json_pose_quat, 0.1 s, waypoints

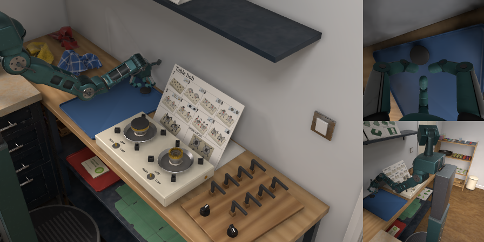R 676 17 63, 17 17 -97, -70 -68 -24, 24, tips 0 -20 136, 17 10 136, -18 10 137. Base. Camera -404 -1516 1343, 51 59 -63, 76 -66 0
{"arm": {"position": [0.676, 0.017, 0.063], "rotation": [0.112, -0.914, 0.387, -0.048], "gripper": 0.024, "thumb": [0.000, -0.020, 0.136], "index": [0.017, 0.010, 0.136], "middle": [-0.018, 0.010, 0.137]}, "base": [0.000, 0.000, 0.000]}

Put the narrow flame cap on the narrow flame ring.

{"arm": {"position": [0.682, 0.021, 0.039], "rotation": [0.115, -0.916, 0.381, -0.047], "thumb": [0.000, -0.020, 0.137], "index": [0.018, 0.010, 0.137]}}
